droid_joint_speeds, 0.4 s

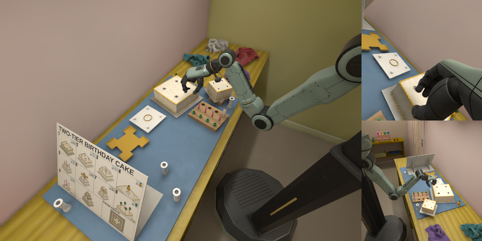R joints -28 17 120 18 -93 -18, 528 340 172, 11 13 -99, 58 80 17, 29, tips 20 32 148, 31 80 150, 8 80 150, -13 48 80. Torso joints 618. Base. Camera -168 654 790, 62 -23 -75, -35 -94 -1

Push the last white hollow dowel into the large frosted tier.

[0.26, -0.39, 0.56, 0.20, -0.36, -0.17, 0.74, 0.000, 0.000, 0.000, 0.000, 0.000, 0.000, 0.000, 0.000, 0.000, 0.000, 0.000, 0.000, 0.000, 0.000, 0.000, 0.000]
